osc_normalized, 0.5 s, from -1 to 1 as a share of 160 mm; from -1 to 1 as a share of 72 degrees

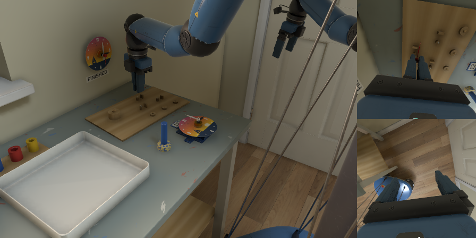R 547 -239 147, 16 5 -99, 43 -90 3, 94. L 560 353 62, 5 1 -100, -89 -46 -5, 10. Base. Camera -411 560 544, 80 -30 -53, -34 -94 2

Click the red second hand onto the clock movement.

[0.000, 0.000, 0.000, 0.000, 0.000, 0.000, -1.00, -0.497, -0.270, 0.309, 0.116, -0.197, -0.355, 1.00, 0.000, 0.000, 0.000]
